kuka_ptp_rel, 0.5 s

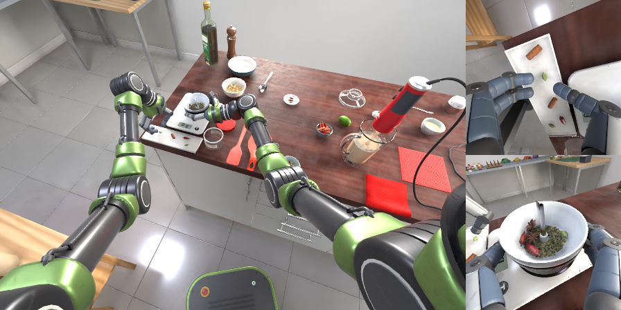R joints -6 36 56 73 -77 19, 788 36 59, 71 61 -35, 65 -76 0, 99, tips 0 -57 145, 12 59 147, -12 58 146. L joints 1 41 69 25 -89 132, 717 202 32, -9 11 -99, 62 -77 -14, 26, tips 0 22 129, 12 -21 130, -12 -21 130. Torso joints 633. Base. Head -9 56. Camera 107 -10 696, 55 -8 -83, -15 -99 0

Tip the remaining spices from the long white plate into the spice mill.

R: GRIP(84.2)
L: PTP_REL {A1 1.05, A2 0.62, A3 -5.14, A4 2.25, A5 1.03, A6 -7.94}
L: GRIP(17.9)
L: SET_thumb({thumb_x 0.0, thumb_y -3.8, thumb_z 0.0})
L: SET_index({index_x 0.0, index_y 3.5, index_z -0.1})
L: SET_middle({middle_x 0.0, middle_y 2.6, middle_z -0.1})
